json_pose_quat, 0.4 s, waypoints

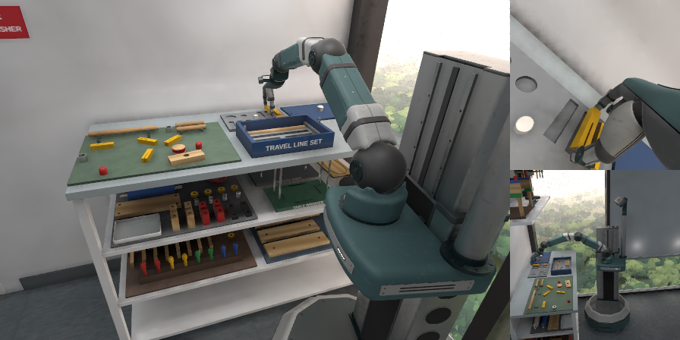R 212 -732 40, -1 1 -100, 19 -98 -1, 47, tips 15 4 124, 15 87 125, 6 45 63. Base. Camera 378 573 460, -7 -87 -49, -100 8 1
{"arm": {"position": [0.212, -0.732, 0.040], "rotation": [0.004, -0.995, -0.098, 0.004], "gripper": 0.047, "thumb": [0.015, 0.004, 0.124], "index": [0.015, 0.087, 0.125], "middle": [0.006, 0.045, 0.063]}, "base": [0.000, 0.000, 0.000]}

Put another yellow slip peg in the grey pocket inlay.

{"arm": {"position": [0.212, -0.732, 0.033], "rotation": [0.000, -0.995, -0.098, 0.004], "gripper": 0.032, "thumb": [0.015, 0.013, 0.124], "index": [0.016, 0.079, 0.125]}}
